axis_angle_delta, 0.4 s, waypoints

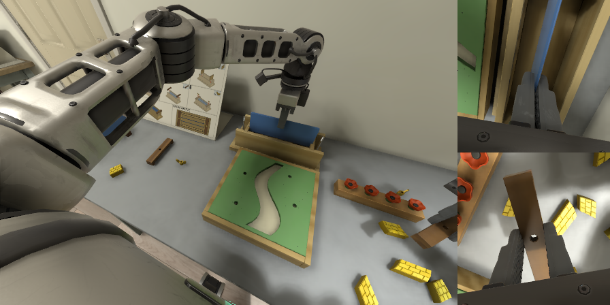R 393 -292 972, 0 0 -100, -69 -73 0, 23. L 560 68 981, 0 0 -100, 100 3 0, 2. Base. Head 26 47. Camera 112 35 1298, 61 30 -73, 44 -90 0

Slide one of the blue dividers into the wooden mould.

right position: 0.0 0.0 0.0; gripper: 0.0
left position: 0.0 0.0 -3.9; rotation: 0.28 -0.95 -0.15 0.1; gripper: 0.0
head: -0.1 0.0
